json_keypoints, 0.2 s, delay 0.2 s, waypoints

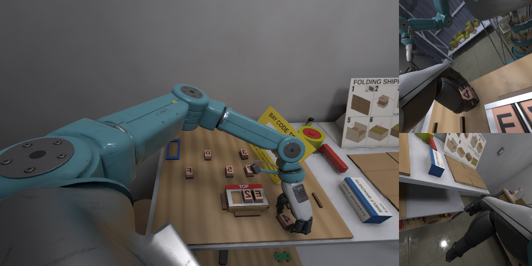R 488 -316 83, 0 0 -100, 100 0 0, 96, tips 15 -12 123, 21 106 124, 4 106 125. L 438 61 40, 0 0 -100, 33 95 0, 29, tips 15 -24 124, 21 -67 125, 4 -68 125. Base. Head 49 41. Camera 109 64 554, 49 58 -65, 76 -65 0
{"right": {"points": [487.5, -316.1, 203.0, 429.5, -316.1, 83.1, 545.5, -316.1, 83.0], "thumb": [15.0, -12.0, 123.1], "index": [21.2, 105.6, 124.3], "middle": [4.0, 106.3, 125.3]}, "left": {"points": [437.6, 61.1, 159.5, 446.0, 84.3, 39.6, 430.1, 38.5, 39.4], "thumb": [14.6, -23.7, 124.2], "index": [20.9, -66.7, 125.4], "middle": [4.0, -67.8, 125.0]}, "base": [0.0, 0.0, 0.000], "head": [0.863, 0.710]}

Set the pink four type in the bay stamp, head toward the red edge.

{"right": {"points": [487.5, -315.7, 203.1, 429.5, -315.7, 83.1, 545.5, -315.7, 83.1]}, "left": {"points": [433.6, 68.4, 181.4, 440.1, 84.3, 61.4, 429.1, 52.2, 61.3], "thumb": [17.0, -47.6, 117.3], "index": [20.3, -51.6, 120.6], "middle": [4.3, -60.9, 122.6]}, "head": [0.847, 0.714]}
